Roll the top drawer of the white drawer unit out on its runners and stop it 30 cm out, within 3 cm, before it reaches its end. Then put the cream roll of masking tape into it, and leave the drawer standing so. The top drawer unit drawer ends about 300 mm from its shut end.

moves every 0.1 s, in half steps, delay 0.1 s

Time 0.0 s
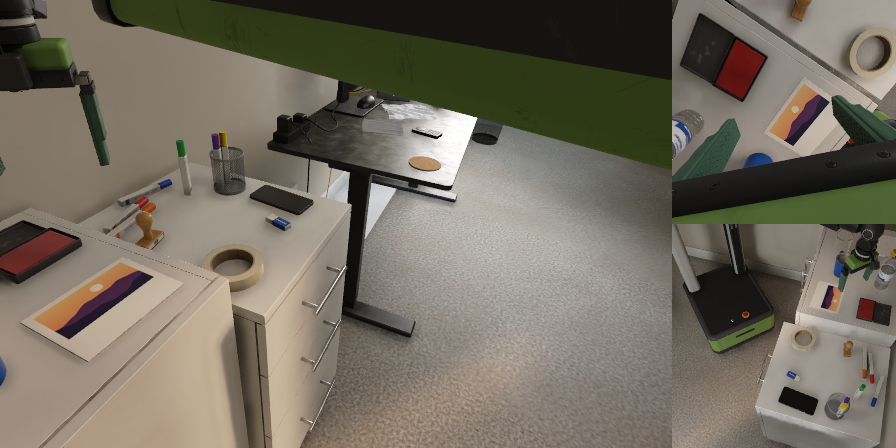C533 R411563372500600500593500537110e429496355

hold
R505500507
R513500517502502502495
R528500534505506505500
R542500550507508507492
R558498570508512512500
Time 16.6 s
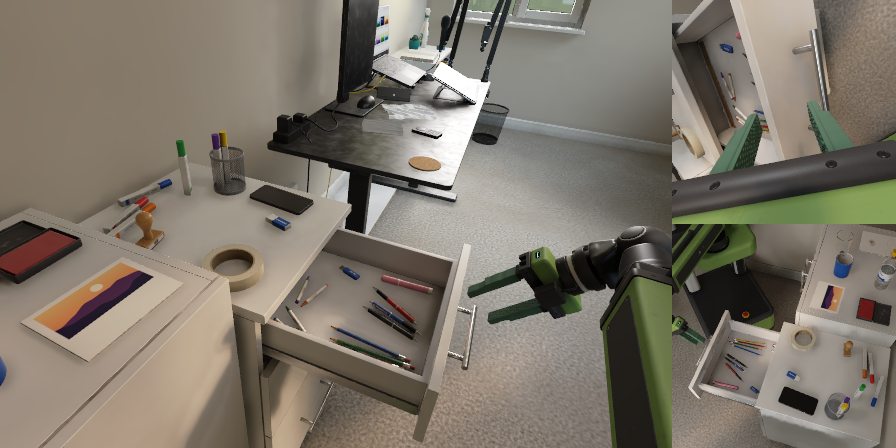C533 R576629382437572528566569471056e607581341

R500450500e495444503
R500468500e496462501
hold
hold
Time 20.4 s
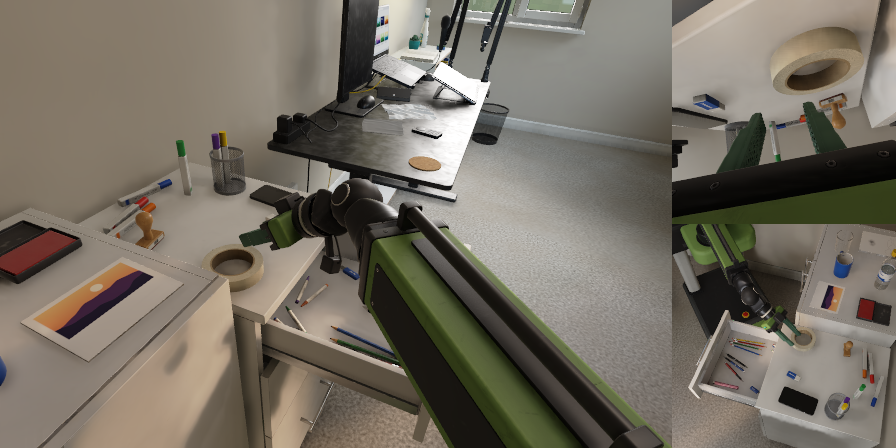C533 R470610403436558551438500422047e521571345

R485550505484500479500
R482554507480500476500
R484550507480502476500
R489540504483500481500
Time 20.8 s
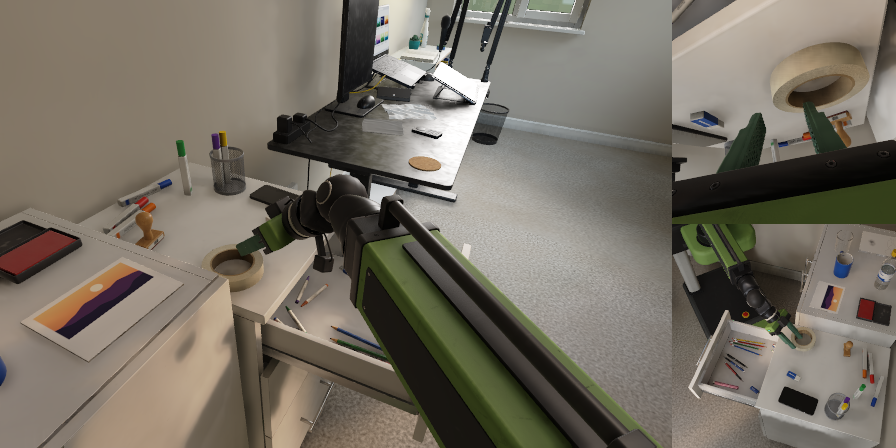C533 R468617404442568546438500422047e515571350

R493528503488500486500
R498518502
hold
hold
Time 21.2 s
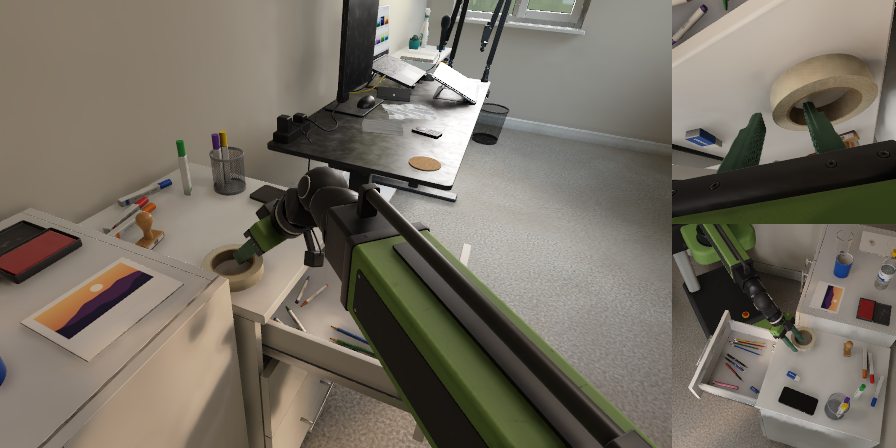C533 R466622404449576541438500422047e510571354

hold
hold
R500500500500500500460
R500500500500500500460
R500500500500500500460
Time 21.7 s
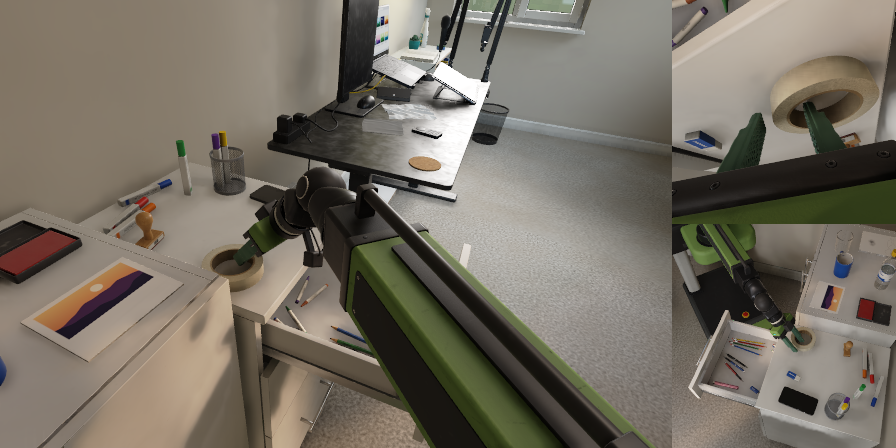C533 R466622404449576540438500422044e510571354

R500500500500500500470
hold
hold
R498496500502500502500
R498488502505500505500
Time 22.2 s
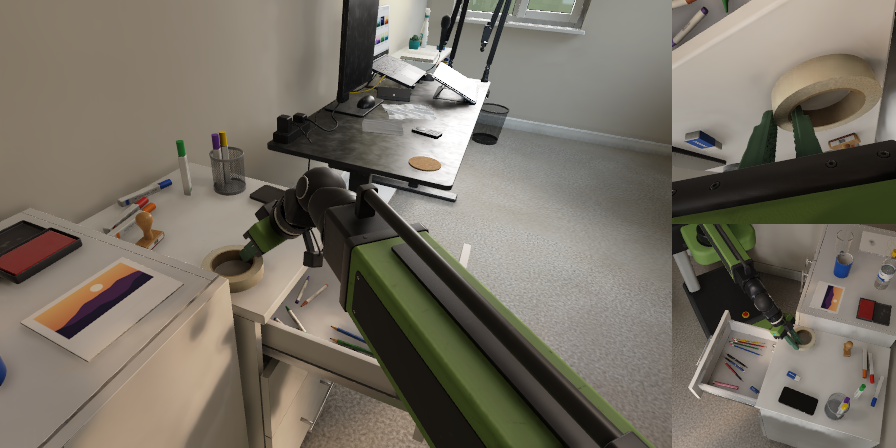C533 R466622404449576540438500422019e510571354

R501472504510500512500
R507452505518500522500
R529438509521500528500
R562434516523500531500
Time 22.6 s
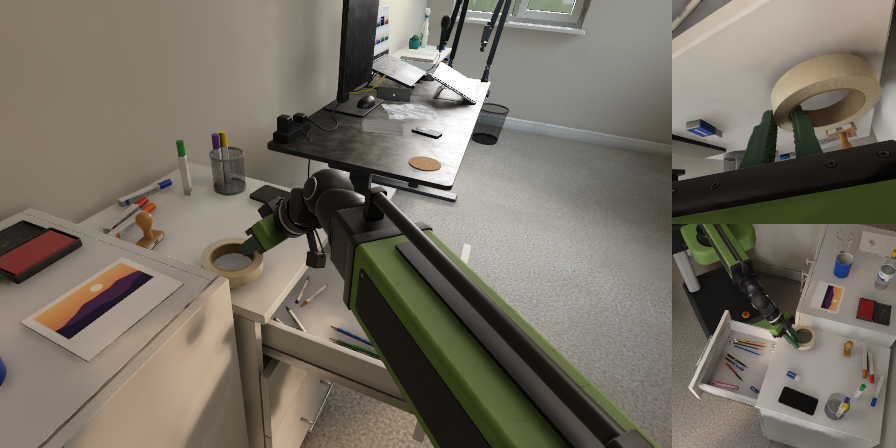C533 R466618405444570545438500422019e512571352

R596444522520500524500
R618462524513500517500
R627478526
R634490525503502505500
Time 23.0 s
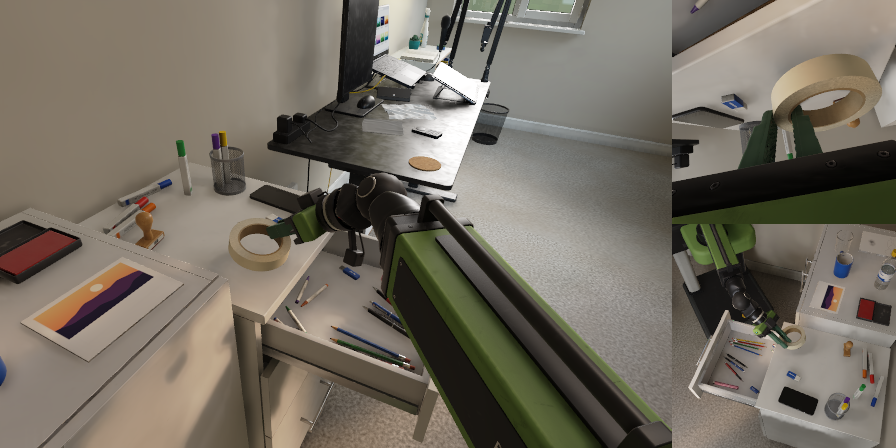C533 R482609408436557551438500422019e528571350

R636498525
R636502523
R630506524498500498500
R620506522
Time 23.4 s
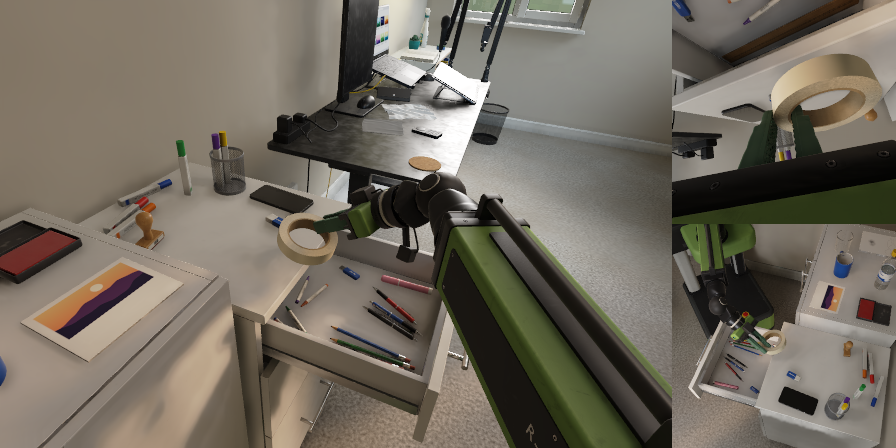C533 R504609412435556552438500422019e546571352

R600506519
R577504512
R549504509
R526502505
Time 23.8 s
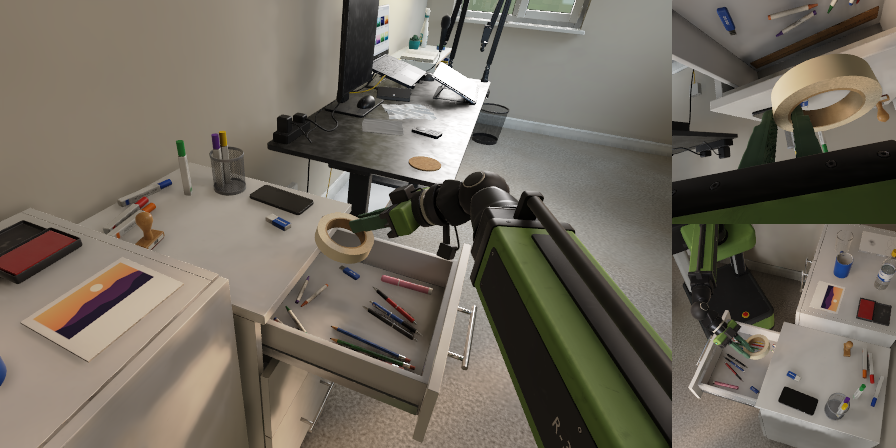C533 R519609415436557551438500422019e561571355

hold
R504500501
hold
hold
R500504500
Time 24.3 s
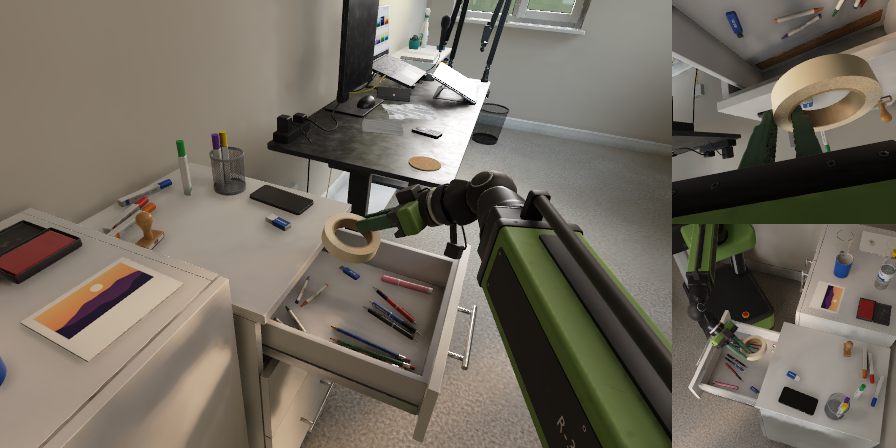C533 R522610415436557551438500422019e563571356

R500512500e500512500
R500528500e500526500
R500544500e498542500
R500560500e498554502
